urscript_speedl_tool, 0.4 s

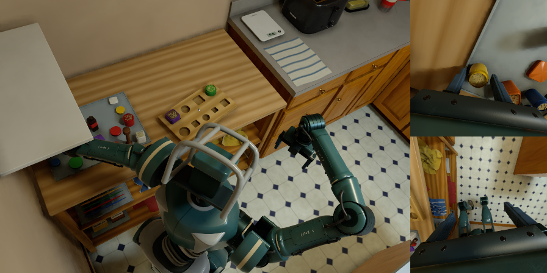R 412 1007 553, 1 100 0, 76 0 -65, 110. L -571 1254 822, 0 100 1, 69 1 -72, 55. Base. Camera 1299, 8 85 52, 100 -10 0

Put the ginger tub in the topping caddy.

speedl(in_tool([0.000, 0.000, 0.000, 0.00, 0.00, 0.00]), a=5) # right
rq_move(0) # right
speedl(in_tool([0.001, 0.000, 0.008, 0.00, 0.00, 0.00]), a=5) # left
rq_move(128) # left
set_base([0.000, 0.000, 0.000])
